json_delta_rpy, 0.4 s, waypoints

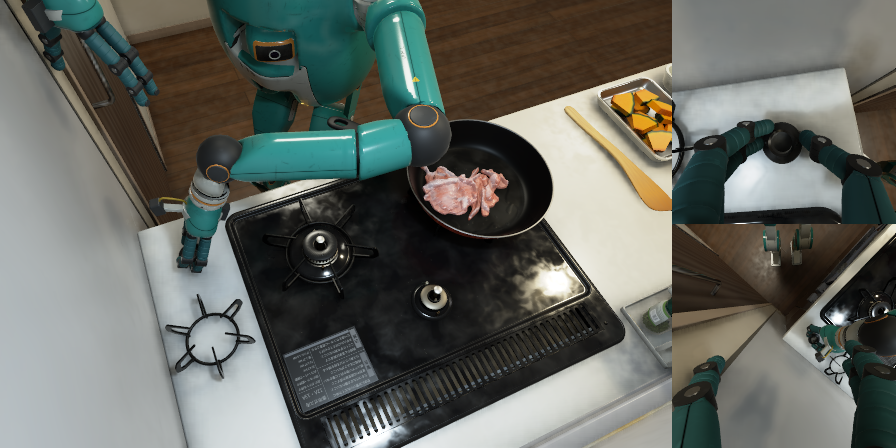R 505 -46 318, 0 0 -100, 0 100 0, 126, tips 0 -75 146, 12 74 147, -12 74 147. L 589 61 20, 33 -29 -90, -81 -58 -11, 32, tips 0 25 145, 12 -19 145, -12 -30 146. Camera 855 437 779, -48 -17 -86, -38 93 3

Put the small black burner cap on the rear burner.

{"right": {"position": {"x": 0.0, "y": -0.1, "z": 0.1}}, "left": {"position": {"x": -1.0, "y": 3.9, "z": 25.2}, "rotation": {"roll": -0.4, "pitch": 0.4, "yaw": 0.0}, "grip": 0.14, "thumb": {"thumb_x": 0.0, "thumb_y": -13.9, "thumb_z": -4.0}, "index": {"index_x": 0.0, "index_y": 4.5, "index_z": -0.9}, "middle": {"middle_x": 0.0, "middle_y": 18.9, "middle_z": -4.0}}}
